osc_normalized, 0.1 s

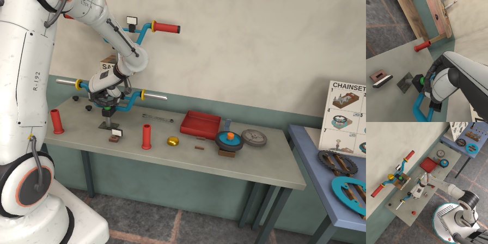R 537 310 908, 33 24 -91, -59 80 -1, 0, tips 24 57 153, 27 73 153, 9 62 97, -14 58 86, -31 57 78. Base. Camera -29 -403 1377, 74 42 -52, 54 -83 10

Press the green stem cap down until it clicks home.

[0.000, 0.000, 0.000, 0.000, 0.000, 0.000, 1.00, 0.000, 0.000, 0.000, 0.000, 0.000, 0.000, 0.000, -0.006, -0.007, 0.000, 0.000, 0.000, 0.006, 0.000, -0.006, 0.000, 0.000, 0.000]
